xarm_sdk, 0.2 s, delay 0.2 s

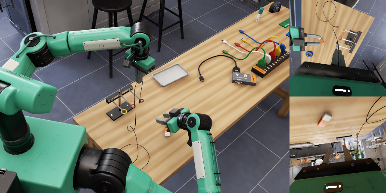R 473 -360 108, 45 68 -57, -84 55 -1, 33. L 513 -247 270, 0 0 -100, 49 87 0, 0. Base. Camera -382 -404 1119, 69 10 -72, 19 -98 4
right.set_servo_cartesian([473.3, -360.0, 108.4, -179.4, 55.0, -122.8])
right.set_gripper_position(257)
left.set_servo_cartesian([512.6, -246.9, 269.6, -179.9, -0.1, 150.5])
left.set_gripper_position(1)
base.move(0.0, 0.0, 0.0)

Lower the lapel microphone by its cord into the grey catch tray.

right.set_servo_cartesian([473.3, -360.0, 108.4, -179.4, 55.1, -122.8])
left.set_servo_cartesian([520.9, -244.0, 269.6, -179.9, -0.2, 146.5])
left.set_gripper_position(0)
base.move(0.1, -0.2, 0.0)
